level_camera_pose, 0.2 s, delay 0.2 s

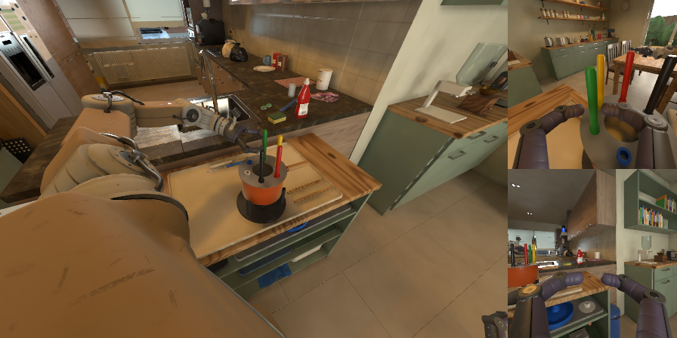R 419 366 57, 5 -25 97, 100 6 -4, 23, tips 0 -20 130, 0 19 130. L 38 348 501, 90 26 -33, -35 1 -94, 22, tips 0 20 130, 0 -19 130. Base. Head 50 42. Camera 591, 0 67 74, 100 0 0
R605592264505475597600506496023t500500500i500500500 L510587375590526467465501406022t500500500i500500500 B500500500 E500500

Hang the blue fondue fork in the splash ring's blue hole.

R605591264505475597600506496023 L504584381591530471470499405017t500495500i500504501 E499500
